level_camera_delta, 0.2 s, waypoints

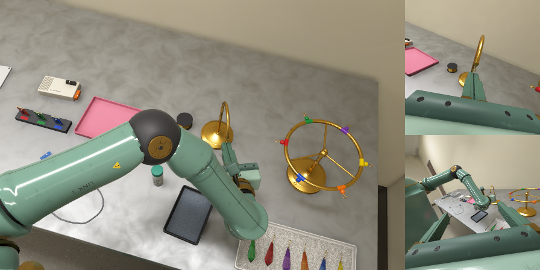R 254 604 -3, -57 7 82, 82 7 56, 110. L 114 769 422, -13 26 96, 99 0 13, 1. Camera 897, 6 86 51, 100 -7 0

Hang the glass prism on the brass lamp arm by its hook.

R500500500 L500500500499500499530
